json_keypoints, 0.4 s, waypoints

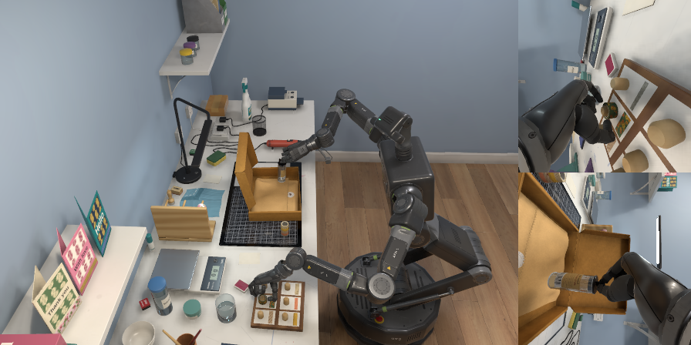R 554 -170 207, 73 -34 -60, 53 83 17, 0, tips 16 40 124, 17 52 126, 6 45 64, -10 43 57, -22 42 52. L 619 473 34, 16 52 -84, -96 27 -2, 25, tips 16 -20 107, 16 -74 108, 6 -45 64, -10 -42 56, -22 -41 51. Base. Camera 494 1442 1436, 8 -78 -63, -100 -7 -5
{"right": {"points": [466.3, -129.2, 278.3, 548.4, -178.0, 204.9, 558.9, -161.3, 208.4], "thumb": [15.6, 40.3, 124.2], "index": [17.1, 51.7, 125.8], "middle": [6.4, 44.9, 63.9], "ring": [-10.4, 42.7, 57.4], "little": [-22.1, 41.7, 52.1]}, "left": {"points": [599.8, 409.9, 134.9, 597.6, 478.7, 34.1, 640.6, 466.7, 34.9], "thumb": [15.5, -19.6, 106.7], "index": [16.4, -73.8, 107.8], "middle": [6.4, -44.7, 63.8], "ring": [-10.0, -42.5, 56.4], "little": [-22.0, -41.1, 51.4]}, "base": [0.0, 0.0, 0.000]}

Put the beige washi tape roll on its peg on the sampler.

{"right": {"points": [465.9, -129.8, 278.6, 548.1, -178.4, 205.2, 558.6, -161.7, 208.6], "thumb": [16.7, 47.5, 121.9], "index": [17.2, 45.9, 123.8], "middle": [6.4, 44.9, 64.0], "ring": [-10.5, 42.7, 57.3], "little": [-21.7, 41.7, 52.1]}, "left": {"points": [553.6, 260.8, 175.9, 567.8, 329.2, 75.3, 610.0, 302.9, 75.6], "thumb": [15.0, -16.2, 106.6], "index": [15.8, -78.6, 107.4], "middle": [6.4, -43.8, 73.4], "ring": [-9.9, -40.6, 65.4], "little": [-21.4, -39.6, 59.0]}, "base": [0.0, -0.2, 0.000]}
